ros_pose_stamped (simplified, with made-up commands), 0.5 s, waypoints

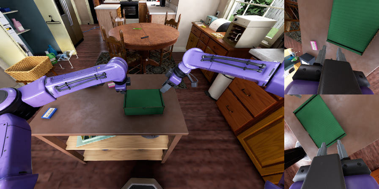R 574 -108 952, 15 41 -90, 94 -35 0, 36. L 578 124 935, 43 5 -90, -90 -8 -44, 36. Base. Head 2 46. Camera 131 2 1350, 70 2 -72, 3 -100 0
right_pose: {position: {x: 0.5739, y: -0.1076, z: 0.9525}, orientation: {x: -0.801, y: -0.555, z: -0.183, w: 0.127}}
right_gripper: {position: 0.0361}
left_pose: {position: {x: 0.5778, y: 0.1236, z: 0.9346}, orientation: {x: -0.722, y: 0.655, z: -0.147, w: 0.169}}
left_gripper: {position: 0.0363}
base: {forward: 0.0000, left: 0.0000, turn_left: 0.000}
head: {pan: 0.031, tilt: 0.799}

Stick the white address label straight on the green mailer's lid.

right_pose: {position: {x: 0.5950, y: -0.0964, z: 0.9693}, orientation: {x: -0.900, y: -0.374, z: -0.207, w: 0.081}}
left_pose: {position: {x: 0.6533, y: 0.3190, z: 0.9326}, orientation: {x: -0.671, y: 0.587, z: -0.294, w: 0.345}}
